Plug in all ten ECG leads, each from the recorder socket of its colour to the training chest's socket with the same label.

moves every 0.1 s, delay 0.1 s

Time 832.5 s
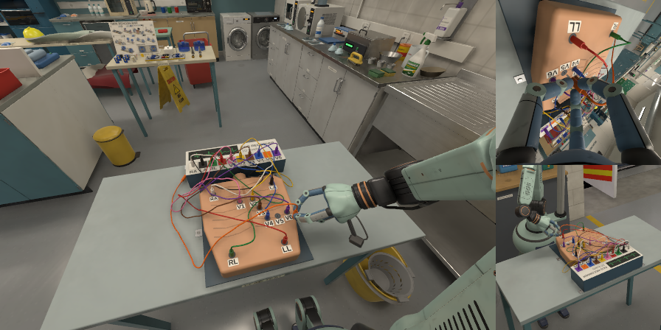C546 R537613315425566510436425513010t500482646i511501645m489501645e551510257 E487546

R494510504
R491513507502501500500
R488514509
R488511509502500499500
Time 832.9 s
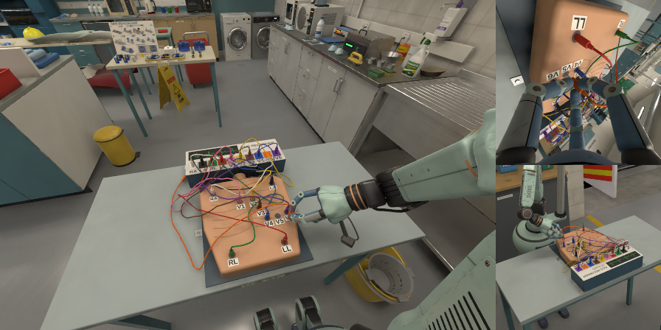C546 R533617317425565512436424511010t500482646i511501645m489501645e552510260 E487546

R490507509
R493502507500500500500
R495500505
hold
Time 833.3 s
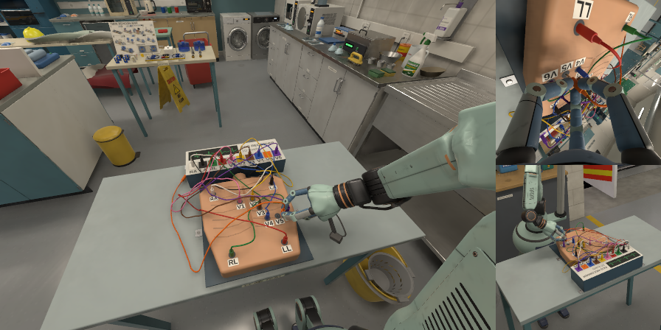C546 R530620321426566512435425511010t500482646i511501645m489500645e553511263 E487546

hold
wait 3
R499501501
R498503502
R498504502
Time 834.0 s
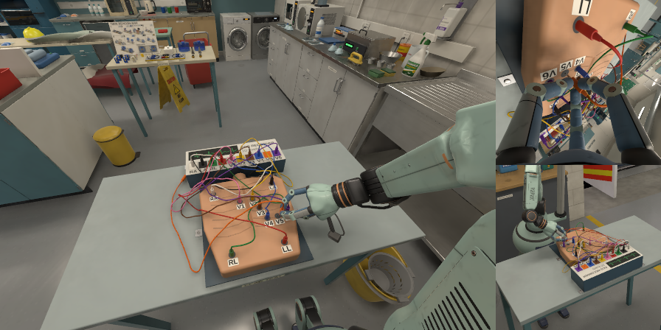C546 R529620321426566513435424511010t500482646i511501645m489500645e553511263 E487546

R498503502
R498502502
R497502503
R497503503
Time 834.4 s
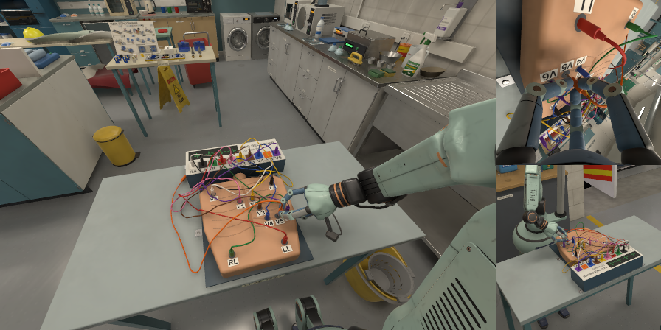C546 R528621322426566512435424511010t500482646i511501645m489500645e553512265 E487546

R498503502
R498503502
R498503502
R499503501
